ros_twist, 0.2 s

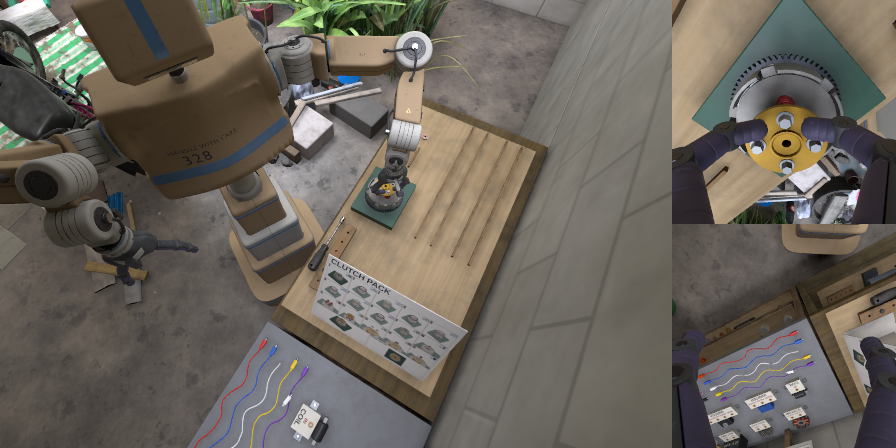R 340 -228 1274, 0 0 -100, 0 100 0, 126, tips 0 -74 146, 0 74 147. L 316 423 959, 0 0 -100, -26 -97 0, 25, tips 0 21 130, 0 -20 131. Base. Camera 715 34 1961, -35 16 -92, 49 87 -4

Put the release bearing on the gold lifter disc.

right_twist: {linear: {x: 0.001, y: -0.002, z: -0.001}, angular: {x: 0.00, y: 0.00, z: 0.00}}
right_gripper: {position: 0.126}
right_thumb: {thumb_x: 0.000, thumb_y: 0.000, thumb_z: 0.000}
right_index: {index_x: 0.000, index_y: 0.000, index_z: 0.000}
left_twist: {linear: {x: -0.041, y: 0.068, z: 0.059}, angular: {x: 0.00, y: 0.01, z: 0.26}}
left_gripper: {position: 0.031}
left_thumb: {thumb_x: 0.000, thumb_y: 0.000, thumb_z: 0.000}
left_index: {index_x: 0.000, index_y: 0.000, index_z: 0.000}
cmd_vel: {linear: {x: 0.000, y: 0.000}, angular: {z: 0.00}}
